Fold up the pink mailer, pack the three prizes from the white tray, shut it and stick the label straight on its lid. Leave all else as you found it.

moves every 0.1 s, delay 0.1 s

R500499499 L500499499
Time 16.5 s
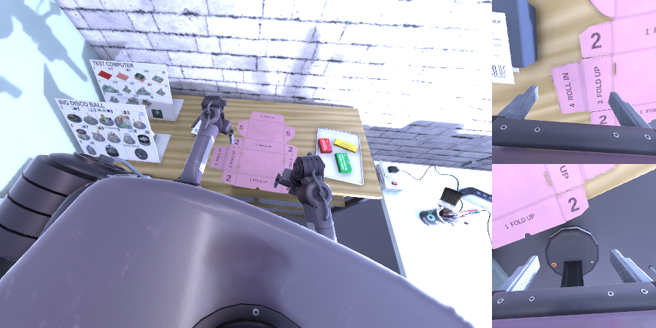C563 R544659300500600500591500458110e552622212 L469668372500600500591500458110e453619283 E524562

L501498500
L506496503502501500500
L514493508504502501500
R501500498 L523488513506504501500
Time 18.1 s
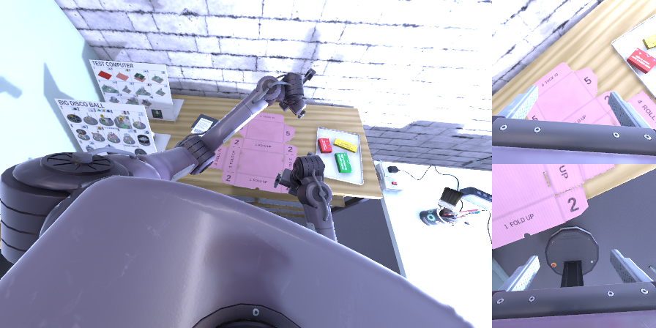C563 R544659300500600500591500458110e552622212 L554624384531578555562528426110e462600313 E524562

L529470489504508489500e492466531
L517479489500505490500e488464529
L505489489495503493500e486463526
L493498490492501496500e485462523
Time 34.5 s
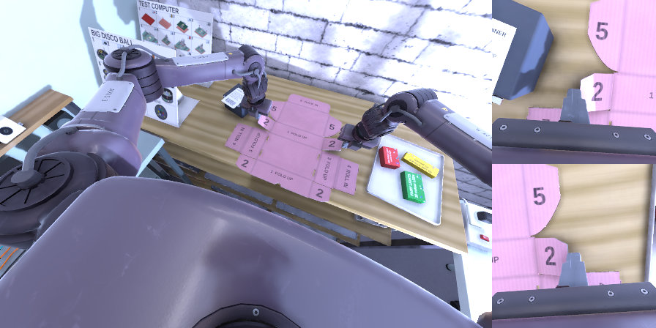C563 R600640342514595528591499458000e614557254 L514640382512595529591501459000e438558334 E524562

R502503498 L499502500
R506508496 L494507502
R508517495 L492516503
R506521496 L493521502
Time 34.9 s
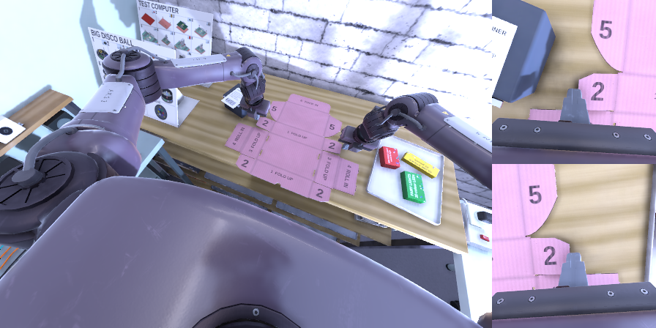C563 R602644341513595528591500458000e615559253 L512644383513595528591500458000e437560333 E524562

R500516498e496504505 L499516499
R495504502e495501507 L505505496
R494494502e496499506 L505495497
R496490500 L503489498
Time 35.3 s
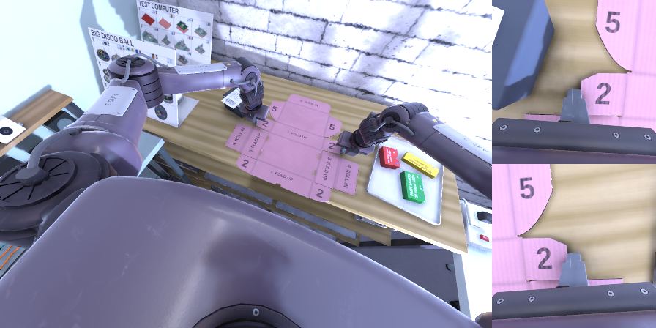C563 R602648341513595528591500458000e614560253 L512648382513595528591500459000e438561333 E524562

R494485501 L505484497500500500500
R493482502 L506482496
R489481503 L510481494
R486481505 L513480493e511491503
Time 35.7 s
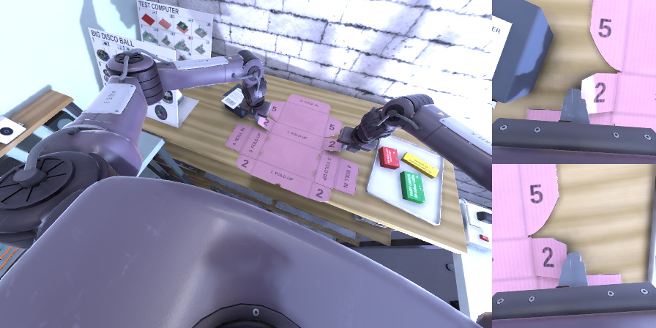C563 R600641342513595528591500458000e614558254 L514641381512595528591501459000e439559333 E524562

R481481507501500502500 L519481491499500498500e513491503
R477484509501500503500 L523483489499500497500
R473488511501499504500 L526488487498500496500
R473492512502500505500 L527493487498500495500
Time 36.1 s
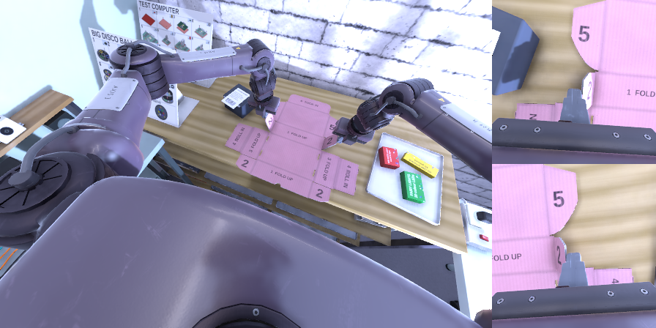C563 R590634347510595529591504459000e611556259 L524634377516595527591496459000e444556334 E524562

R474499511503500505500 L526499487498500494500
R475505509503500505500e491505510 L524505488498500494500
R478512507502500504500e491507509 L520512489498500496500
R481517507502500504500e491510508 L517516491498500497500
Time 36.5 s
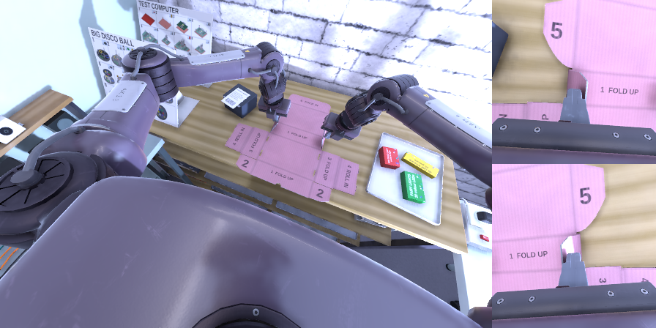C563 R580636352503594533590512459000e608558262 L534636372523594523590488459000e448559334 E524562

R487520505 L512519493499500498500
R491519503 L508520495
R494518501 L505518497
R498515500 L502515498
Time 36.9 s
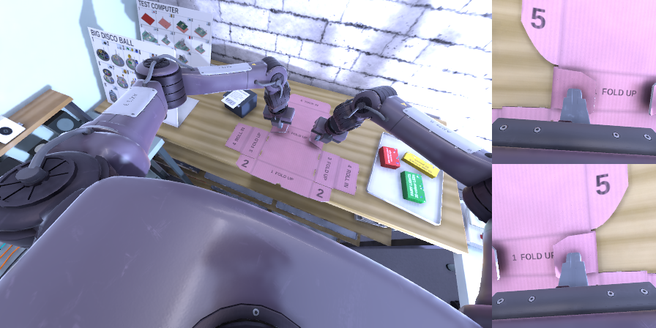C563 R575645354501594534590514459000e605562264 L539645370525594522590486459000e452564333 E524562

R500513499 L500513499
R500512498 L499511499e505502499
L499512499
R500513498
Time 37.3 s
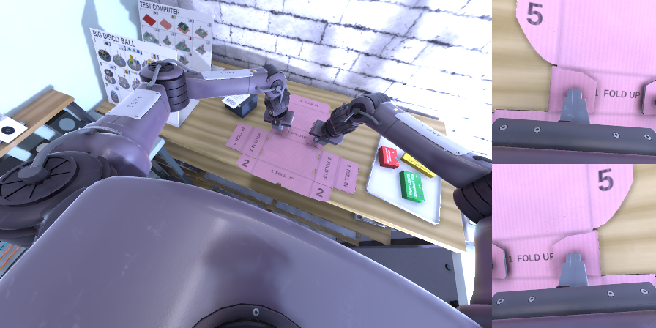C562 R576647356501594535590514459000e605564266 L540647372526594524590486459000e453565335 E524562

hold
hold
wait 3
R500491497497500500500 L499490498499501502500
R499469496496499499500 L498468497498501504500
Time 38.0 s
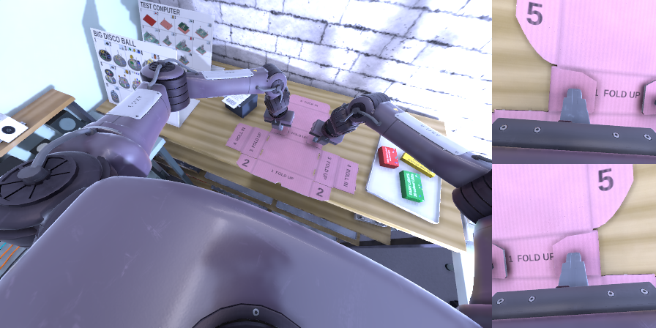C562 R576647355501594534590514459000e605564266 L540647372525594523590486459000e454564335 E524562

R500449495497500499500 L496450496499500503500
R501448484497500498500e505475500 L488448490499500503500
R507466469497500498500e514480489 L472465485499500503500e482481502
R515486458497500499500e520484478 L459486483499500503500e468482501
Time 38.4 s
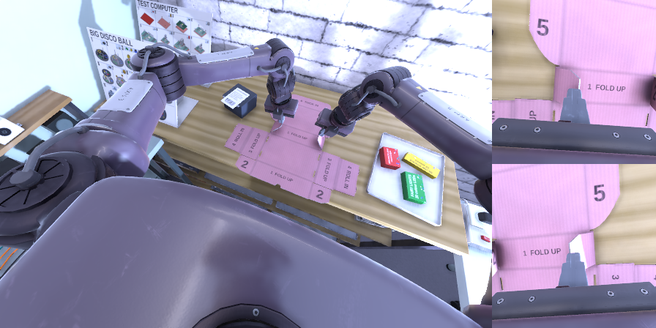C563 R576628349503596529590510459000e608554261 L535628368521596521591489459000e448554334 E524562

R519499454497500499500e524490470 L452499484499500503500e461489497
R521503454497500499500e521491469 L451503485499500503500e463487495
R525507456496500499500e520491467 L451507488498500504500e464492493
R529509459496500499500e516496468 L451509494498500503500e465498491
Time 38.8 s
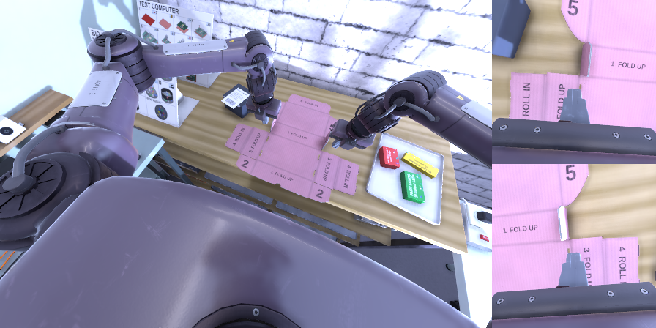C563 R585628329504597525591507458000e619549247 L514628362516597520591493459000e430550332 E524562

R534511465497499499500e514501468 L451512502499500503500
R538514469497499499500e511503470 L452513508499501503500
R540515472497500499500 L452515511498501503500
R538518474497500499500 L455518511499500503500
